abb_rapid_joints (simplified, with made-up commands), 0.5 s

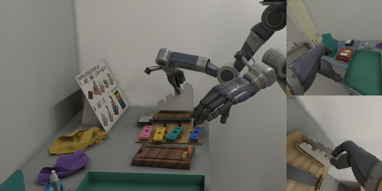R joints 26 41 1 58 -46 -103 62, 424 -532 948, -35 3 -94, -24 -97 6, 2, tips 15 37 124, 23 54 125, 7 54 125, -9 41 57, -21 40 52. L joints 14 17 17 117 14 -75 7, 512 351 1100, 46 -15 -87, -80 -49 -34, 96, tips 15 12 123, 21 -106 124, 4 -106 125, -13 -107 122, -28 -104 102. Torso joints 692. Base. Camera 791 1337 1438, -10 -96 -26, -99 11 -4
T_ROB_R: MoveAbsJ [26.1,41.4,1.0,57.8,-46.0,-103.3,61.5], v10, fine, tool0;
T_ROB_R: g_MoveTo 1.9;
T_ROB_R: Set_thumb [15.4,37.0,124.3];
T_ROB_R: Set_index [23.4,53.9,125.2];
T_ROB_R: Set_middle [7.3,53.9,125.3];
T_ROB_R: Set_ring [-9.5,40.8,57.1];
T_ROB_R: Set_little [-21.2,40.5,52.3];
T_ROB_L: MoveAbsJ [14.1,16.7,16.6,116.9,14.0,-75.1,6.7], v10, fine, tool0;
T_ROB_L: g_MoveTo 96.0;
T_ROB_L: Set_thumb [15.0,12.0,123.1];
T_ROB_L: Set_index [21.1,-105.6,124.2];
T_ROB_L: Set_middle [4.0,-106.2,125.3];
T_ROB_L: Set_ring [-12.6,-106.9,121.5];
T_ROB_L: Set_little [-28.1,-104.4,102.2];
Set_torso [692.0];
Set_base [0.0,0.0,0.0];

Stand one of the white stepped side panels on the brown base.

T_ROB_R: MoveAbsJ [20.8,34.0,-4.0,75.8,-44.0,-103.8,47.1], v150, fine, tool0;
T_ROB_R: g_MoveTo 0.0;
T_ROB_R: Set_thumb [16.5,54.4,118.2];
T_ROB_R: Set_index [21.7,45.6,122.5];
T_ROB_R: Set_middle [6.0,45.5,121.3];
T_ROB_R: Set_ring [-10.1,43.5,55.4];
T_ROB_R: Set_little [-21.2,41.5,51.3];
